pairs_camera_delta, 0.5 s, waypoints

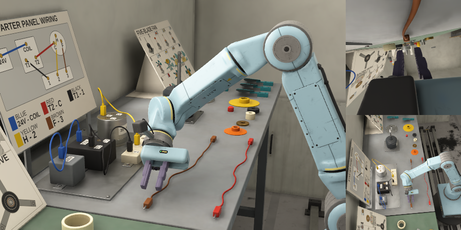R -56 147 1028, -21 78 -59, 97 8 -24, 22. Base. Camera 481, 0 -96 -29

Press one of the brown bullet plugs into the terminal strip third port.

position x=-3 y=+29 z=-11 rotation rx=+0.0 ry=+0.5 rz=+0.1 | base forward=+0 left=+0 turn_left=+0.0
